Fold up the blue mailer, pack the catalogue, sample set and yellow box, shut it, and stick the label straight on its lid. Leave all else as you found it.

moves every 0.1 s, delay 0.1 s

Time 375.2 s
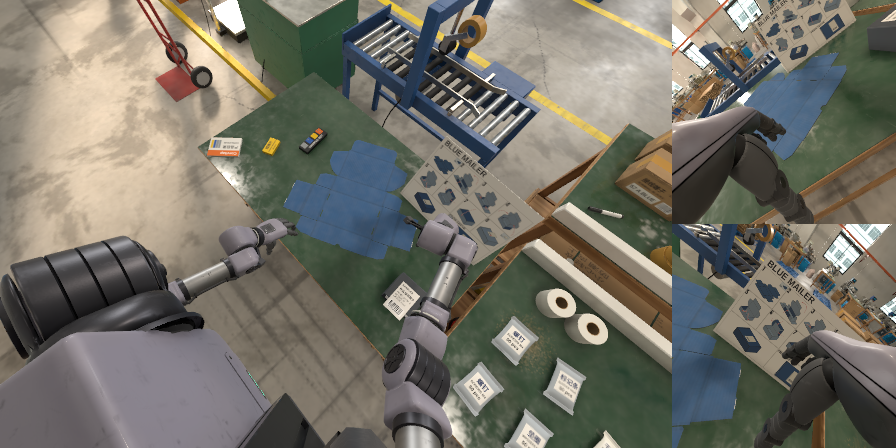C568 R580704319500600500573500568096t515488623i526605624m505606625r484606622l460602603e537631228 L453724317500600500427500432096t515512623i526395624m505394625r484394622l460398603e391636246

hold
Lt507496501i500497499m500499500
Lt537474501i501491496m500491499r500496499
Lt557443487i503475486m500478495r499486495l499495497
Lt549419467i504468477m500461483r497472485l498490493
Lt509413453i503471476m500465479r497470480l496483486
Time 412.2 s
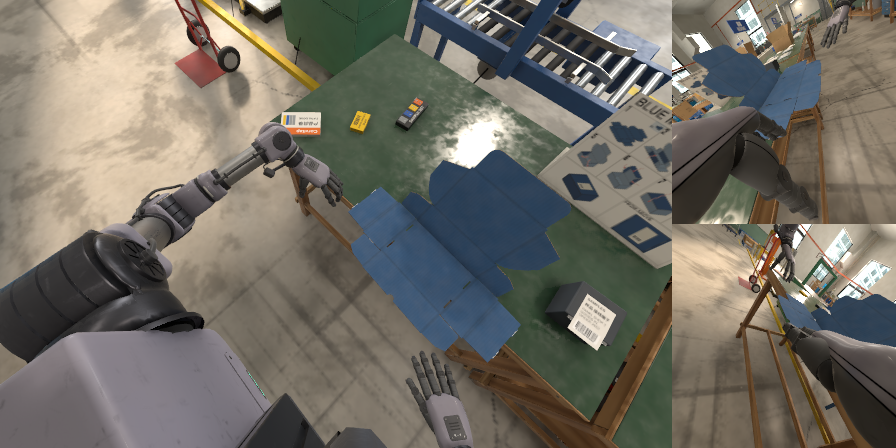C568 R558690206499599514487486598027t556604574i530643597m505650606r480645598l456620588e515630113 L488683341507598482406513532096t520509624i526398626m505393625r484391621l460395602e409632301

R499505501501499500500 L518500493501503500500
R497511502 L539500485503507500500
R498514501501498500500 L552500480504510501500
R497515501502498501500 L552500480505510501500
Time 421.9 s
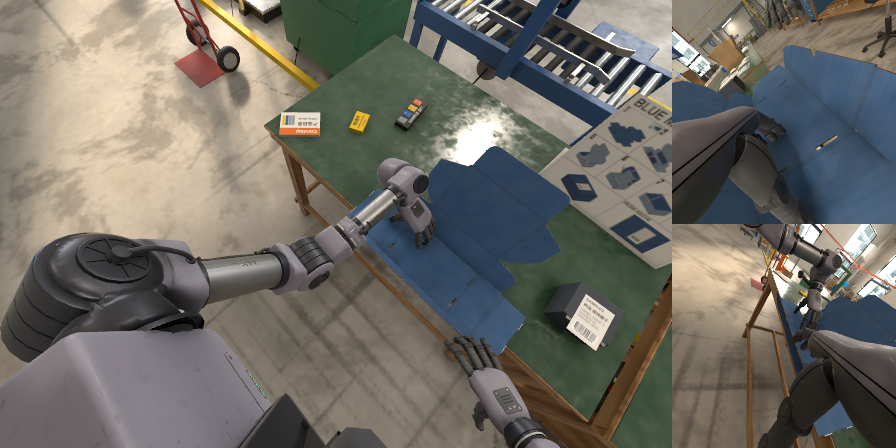C568 R576672218495600504478495598096t515463607i529632605m505633606r481632603l455624583e539640130 L557692316503600500429503571096t515512622i526394624m505394625r484394622l460398603e486638278

R504499528502518514500t499508505i500495503m500497501r500496503l501497504
R504499528503519515500t500501501i500498502m500498502r500499501l500501500
R504499528502519515500t500503502i499496504m500496504r500497503l500499501
R504499528502519515500i500497504m500497504r500496503l501496504
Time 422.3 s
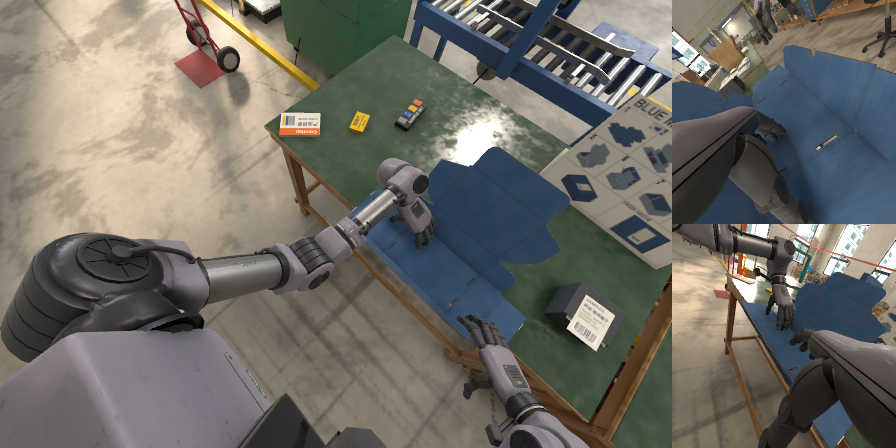C568 R578671233472595513512490599096t515469611i528627608m505630608r482627607l456621587e536648145 L557692316503600500429503571096t516511622i526394624m505394625r484394622l460398603e486638278

R503499527502519514500t500503504i499495504m500495504r501495504l501495506
R503499527502519514500t500503504i499495504m500495504r500496503
R503500528503519514500t500504504i499494504m500495504r500496504l500498502
R502502528503519514500t500503502m500495504r500496503 Lt500496501
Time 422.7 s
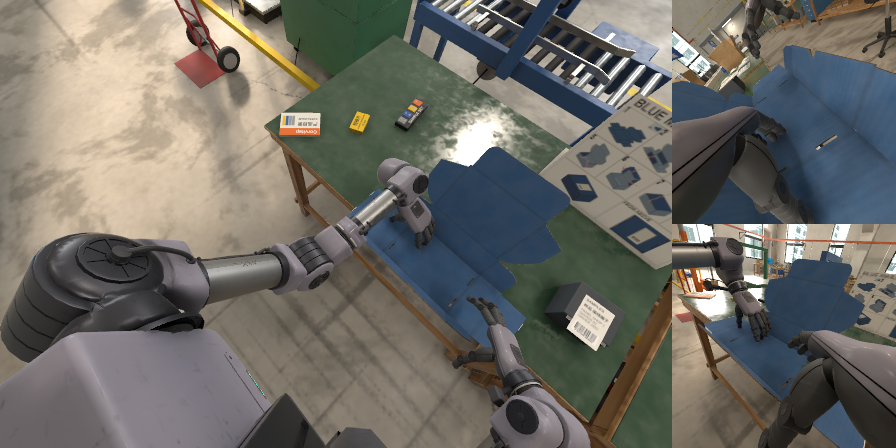C568 R579670247457587526542494590096t515471614i528623613m505625613r482623611l457616593e532652159 L557692316503600500429503571096t516511622i526394624m505394625r484394622l460398603e486638278

R500512523502516511500t500504502m500499500
R499527516501512506500t500514506i500493503m500497500l500499501
R500530516499506503500t500501500i500500501m500499501
R503523519496499502500t500503501i500498501m500498501
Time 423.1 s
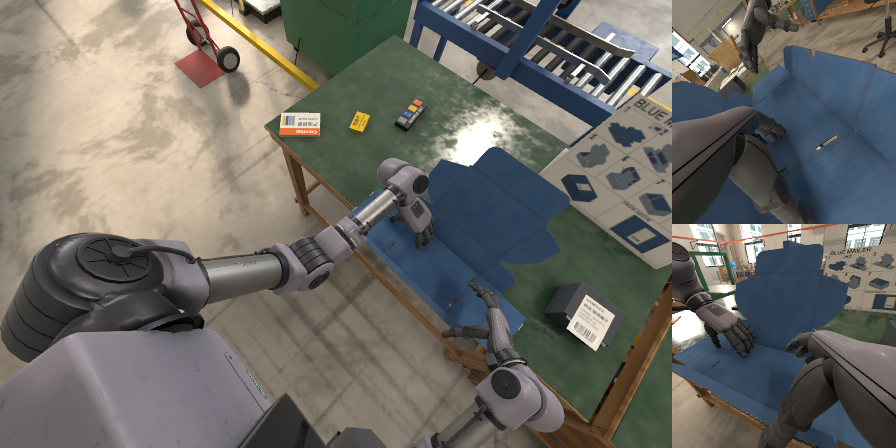C568 R580675258451577540563500577096t515477618i527617617m505621615r483619613l458614594e525654171 L557692316503600499429503571096t515511622i526394624m505394625r484394622l460398603e486638278

R504515522494491503500t500511504i500493502m500496502
R501508523492484505500t499496498i500499500m500501500r500499501
R496505520491479505500t497506503i500497502m500499501r500496503l501496503 Lm500516502
R490505517491477504500t497499499i501507498m500502500r500501500l500500499
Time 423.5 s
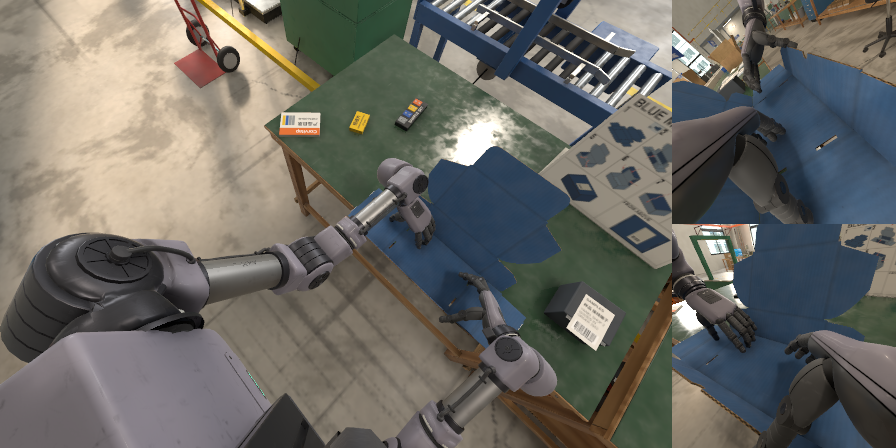C568 R582681267442577527554511584096t518474617i527612619m505618617r483619614l458614594e532652185 L557692316504600499429503570096t515511622i526394624m505394625r484394622l460398603e486638278

R486505511492478502500t497503501r500501499l500501499
R484506508493478502500
R485508505494481502500t497502501i500501499
R489513503496488501500 Lm500515503
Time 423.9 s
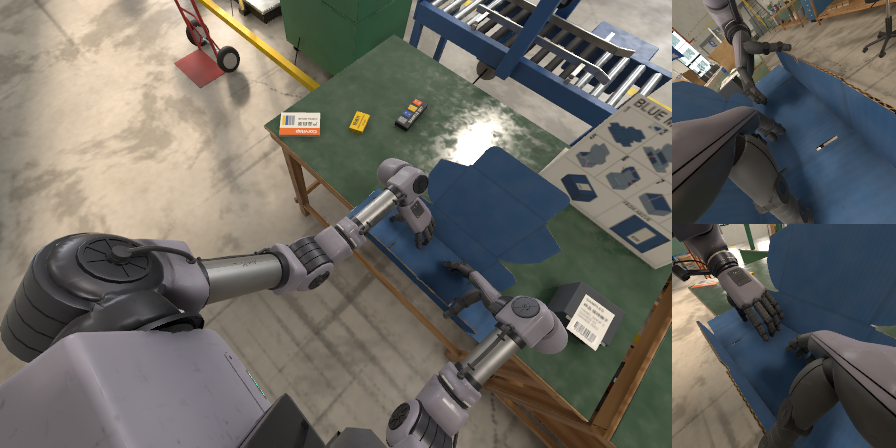C568 R577683271434575495522525594096t516474617i527619617m505619617r483619614l458614594e540646202 L557692316503600500429503571096t515511622i526394624m505395625r484394622l460398603e486638278

R492513500498494500500
R492512498r500502500 Lm500514503
Rt495504501
R491512497t494504501r500504499
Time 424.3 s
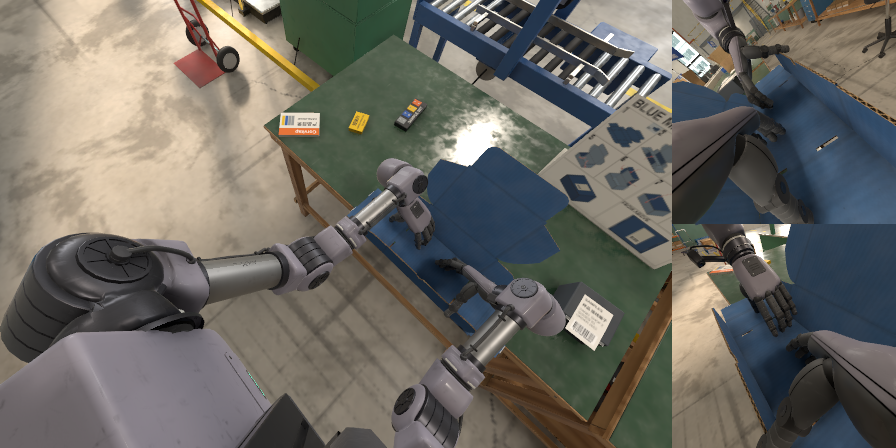C568 R577684273436576484511529595096t518472616i527618616m505619617r483616614l458614594e542643207 L557692316503600499429503571096t515511622i526394624m505395625r484394622l460398603e486638278

Rt493504501 Lm500513502
Rr499505499
Rt492502500r499506498 Lm500512502
Rt492502500 Lm500512503
Rt491501500r499507498
Rr499507497 Lm500511503
Rt491500500r499508497
hold
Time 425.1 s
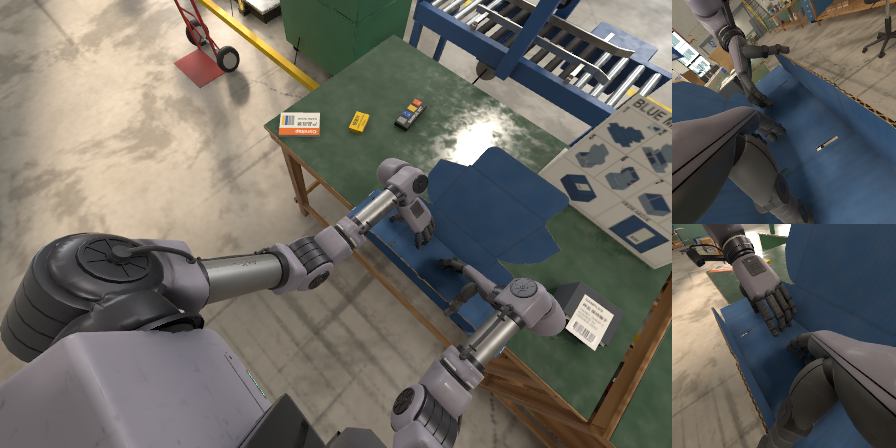C568 R577684273437576485512529595096t517474617i527618616m505619617r483617615l458614594e541643207 L557692316503600499429503571096t516511622i526394624m505395625r484394622l460398603e486638278

Rt491503500r499509496 L491513498
L489504499501498505500m500510502
Rt497504502i500498501m500499500r500501500l501497502 L485489499501495507500
Rt498505503i500496502m500498501r500497503l501495504 L477474505501495506500t500500501m500509502
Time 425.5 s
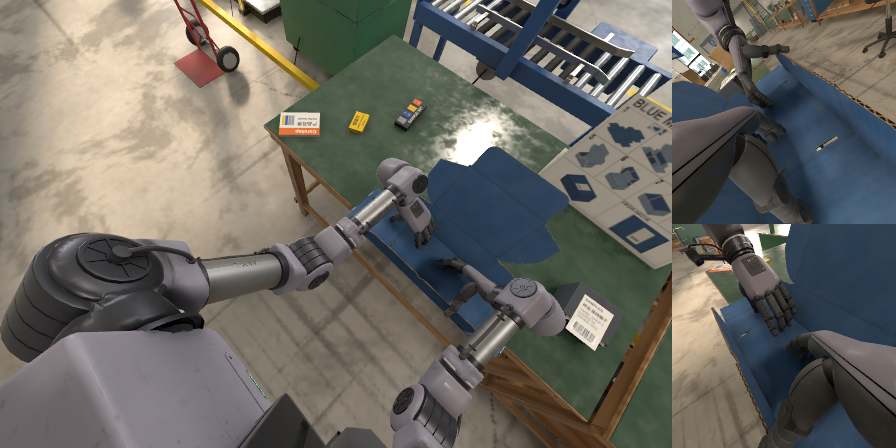C568 R576683273437576484512529595096t516474617i527618616m505619617r483617615l458614594e541643207 L557691316502600499429502570096t515509623i526394624m505396626r484394622l460398603e485638278

Rt499504503 L471464513t500503500m500496499
Rt498506503r501495504l501497503 L463466516t500504500m500491498
Rt497509504i500498501 L457469515m500491498
Rt496510505m500499501 L453476511500498501500
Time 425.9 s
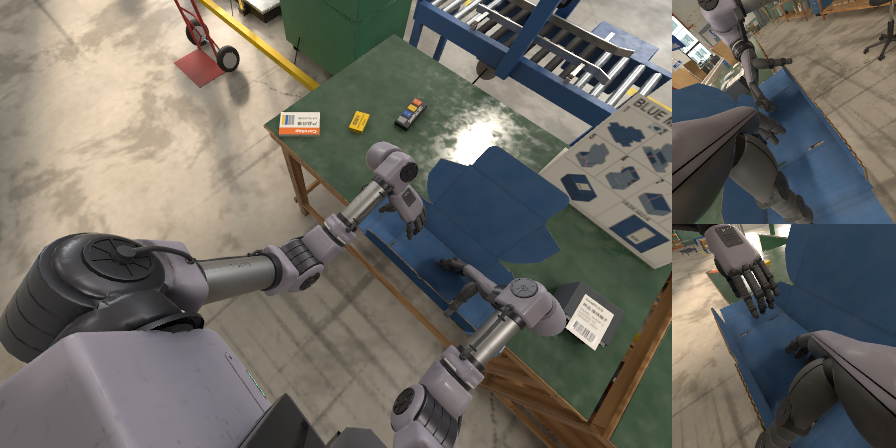C568 R577683273437576485512528595096t519471615i527615618m505618618r483616616l459609598e542643207 L545678320498600500425498567096t515511623i526394624m505399627r484394622l460398603e479642278

L449481508500497501500
Rt496508504m500499500 L445489503499496501500
Rt496507503i500501500 L445497499499495501500
Rm500501499 L446506492499495501500
